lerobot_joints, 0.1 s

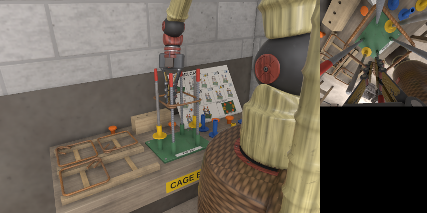R joints 30 8 31 102 12 46 -149, 459 -199 236, -2 18 -98, -94 -35 -4, 7. Torso joints 222. Base. Camera -25 481 518, 58 -74 -35, -80 -60 -5
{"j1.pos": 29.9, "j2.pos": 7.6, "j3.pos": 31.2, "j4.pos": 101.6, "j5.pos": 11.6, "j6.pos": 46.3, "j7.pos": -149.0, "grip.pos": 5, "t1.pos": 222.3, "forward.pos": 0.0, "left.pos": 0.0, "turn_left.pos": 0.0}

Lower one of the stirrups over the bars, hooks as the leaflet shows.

{"j1.pos": 29.8, "j2.pos": 10.3, "j3.pos": 33.7, "j4.pos": 101.2, "j5.pos": 12.5, "j6.pos": 41.1, "j7.pos": -150.2, "grip.pos": 0, "t1.pos": 222.3, "forward.pos": -0.1, "left.pos": -0.2, "turn_left.pos": 0.0}
